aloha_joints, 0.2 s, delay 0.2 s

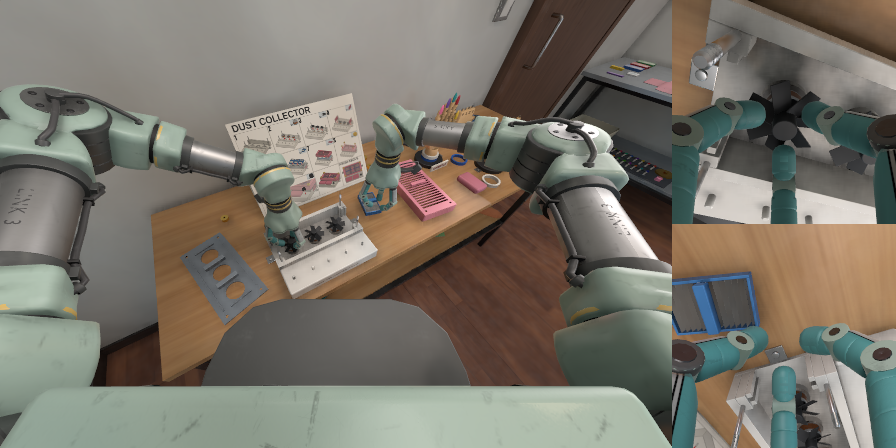R joints 90 24 -100 80 -117 95 48, 571 -126 95, 0 0 -100, -93 36 0, 26, tips 0 -21 147, 18 10 146, -18 10 146. L joints 100 27 -124 107 -109 70 48, 463 132 53, 0 0 -100, 98 -18 0, 31, tips 0 23 146, 20 -12 146, -21 -12 146. Torso joints 344. Base. Head 0 52. Camera 102 0 591, 61 0 -79, 0 -100 0
[1.751, 0.469, -2.162, 1.867, -1.899, 1.216, 0.834, 0.22, 0.000, 0.023, 0.146, 0.020, -0.012, 0.146, -0.021, -0.012, 0.146, 1.570, 0.414, -1.749, 1.394, -2.049, 1.666, 0.839, 0.18, 0.000, -0.021, 0.147, 0.018, 0.010, 0.146, -0.018, 0.010, 0.146, 0.344, 0.000, 0.000, 0.000, -0.001, 0.905]

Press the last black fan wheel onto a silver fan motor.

[1.746, 0.468, -2.163, 1.861, -1.900, 1.214, 0.832, 0.00, 0.000, 0.006, 0.141, 0.002, -0.001, 0.138, -0.002, -0.002, 0.138, 1.570, 0.413, -1.749, 1.392, -2.049, 1.666, 0.839, 0.19, 0.000, -0.021, 0.147, 0.019, 0.011, 0.146, -0.018, 0.010, 0.146, 0.344, 0.000, 0.000, 0.000, -0.001, 0.905]
